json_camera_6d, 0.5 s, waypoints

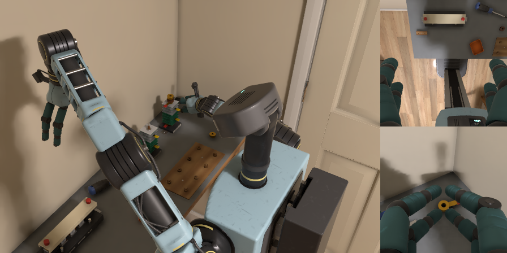R -15 -99 2046, -44 -11 89, 87 -29 39, 3, tips 19 -10 131, 19 10 131, -19 10 131, -19 -10 131. L -300 -7 1222, -3 77 64, 51 -54 67, 112, tips 19 66 131, 19 -66 131, -19 -66 131, -19 66 131. Base. Camera 1302, 3 -77 -64
{"right": {"position": [-0.015, -0.099, 2.046], "rotation": [-0.219, -0.950, -0.223, 0.871, -0.293, 0.395], "gripper": 0.003, "thumb": [0.019, -0.010, 0.131], "index": [0.019, 0.010, 0.131], "middle": [-0.019, 0.010, 0.131], "ring": [-0.019, -0.010, 0.131]}, "left": {"position": [-0.300, -0.007, 1.222], "rotation": [-0.858, -0.350, 0.377, 0.513, -0.536, 0.670], "gripper": 0.112, "thumb": [0.019, 0.066, 0.131], "index": [0.019, -0.066, 0.131], "middle": [-0.019, -0.066, 0.131], "ring": [-0.019, 0.066, 0.131]}, "base": [0.000, 0.000, 0.000]}

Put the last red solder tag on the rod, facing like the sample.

{"right": {"position": [-0.020, -0.105, 2.068], "rotation": [-0.219, -0.950, -0.223, 0.871, -0.293, 0.394], "gripper": 0.003, "thumb": [0.019, -0.010, 0.131], "index": [0.019, 0.010, 0.131], "middle": [-0.019, 0.009, 0.131], "ring": [-0.019, -0.009, 0.130]}, "left": {"position": [-0.300, -0.007, 1.222], "rotation": [-0.858, -0.350, 0.377, 0.513, -0.537, 0.669], "gripper": 0.112, "thumb": [0.019, 0.066, 0.131], "index": [0.019, -0.066, 0.131], "middle": [-0.019, -0.066, 0.131], "ring": [-0.019, 0.066, 0.131]}, "base": [0.000, 0.000, 0.000]}
